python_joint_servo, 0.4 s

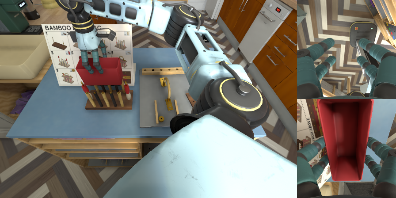R joints 92 49 -77 90 -89 104 92, 512 -251 224, 0 0 -100, -64 77 0, 63, tips 18 -40 131, 19 39 131, -19 39 131, -19 -39 131. L joints 156 66 -118 115 -54 109 -41, 343 280 370, 0 0 -100, 0 -100 0, 40, tips 19 28 131, 19 -28 131, -19 -28 131, -19 28 131. Torso joints 750. Base. Head -51 54. Camera 100 -56 560, 37 -45 -81, -77 -63 0
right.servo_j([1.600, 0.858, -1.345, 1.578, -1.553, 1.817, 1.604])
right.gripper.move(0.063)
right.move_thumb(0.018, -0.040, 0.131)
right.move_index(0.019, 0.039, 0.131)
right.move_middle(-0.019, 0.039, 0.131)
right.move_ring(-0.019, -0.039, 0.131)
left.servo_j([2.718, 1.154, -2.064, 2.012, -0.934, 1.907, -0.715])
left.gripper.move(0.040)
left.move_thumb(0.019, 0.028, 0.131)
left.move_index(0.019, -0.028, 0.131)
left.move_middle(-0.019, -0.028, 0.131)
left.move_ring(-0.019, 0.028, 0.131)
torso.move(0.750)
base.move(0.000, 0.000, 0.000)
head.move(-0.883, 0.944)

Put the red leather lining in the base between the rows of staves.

right.servo_j([1.585, 0.863, -1.343, 1.640, -1.543, 1.806, 1.666])
right.gripper.move(0.048)
right.move_thumb(0.018, -0.028, 0.129)
right.move_index(0.019, 0.019, 0.128)
right.move_middle(-0.019, 0.020, 0.128)
right.move_ring(-0.019, -0.019, 0.128)
left.move_index(0.019, -0.028, 0.132)
left.move_middle(-0.019, -0.028, 0.132)
left.move_ring(-0.019, 0.028, 0.132)
